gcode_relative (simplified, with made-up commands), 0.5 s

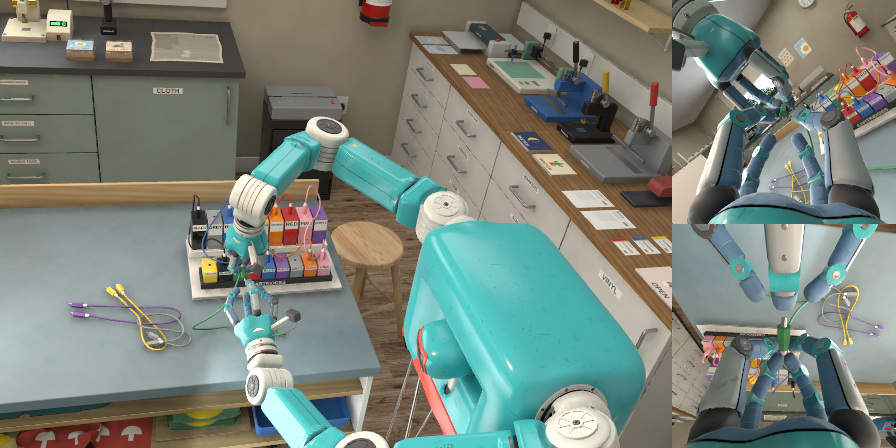R 433 -349 239, 2 -28 -96, 76 -62 19, 9, tips 0 -15 122, 14 0 122, 0 8 120, -8 0 119. L 428 -285 219, 8 -96 25, -100 -8 0, 30, tips 0 22 123, 22 0 123, 0 -22 123, -21 0 124. Base. Camera 601 750 1123, -26 -79 -56, -97 23 12

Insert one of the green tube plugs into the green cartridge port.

T1 G91 G1 X-1.7 Y31.8 Z-7.9 A-2.2 B0.2 C-0.1 S0.0
T2 G91 G1 X1.2 Y-0.1 Z-0.6 A0.0 B0.0 C0.0 S25.7
T2 M100 (thumb) 0.0 -3.6 -0.1
T2 M100 (index) -4.0 0.0 -0.4
T2 M100 (middle) 0.0 2.9 -0.2
T2 M100 (ring) 5.1 0.0 -1.0
